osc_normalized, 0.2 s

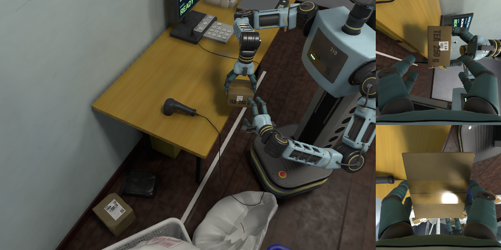R 442 -64 906, 8 14 -99, -93 37 -2, 107, tips 19 -61 132, 19 62 132, -19 62 132, -19 -62 132. L 449 73 905, -8 -97 -24, -11 -23 97, 87, tips 19 51 131, 19 -51 131, -19 -51 131, -19 51 131. Camera 910 700 1767, -17 -58 -79, -96 29 -1

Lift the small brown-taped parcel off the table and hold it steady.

[-0.019, 0.029, -0.005, 0.009, 0.007, -0.019, -0.65, 0.000, 0.000, 0.000, 0.000, 0.000, 0.000, 0.000, 0.000, 0.000, 0.000, 0.000, 0.000, 0.000, 0.003, 0.000, 0.000, 0.000, 0.000, -0.56, 0.000, 0.000, 0.000, 0.000, 0.000, 0.000, 0.000, 0.000, 0.000, 0.000, 0.000, 0.000]
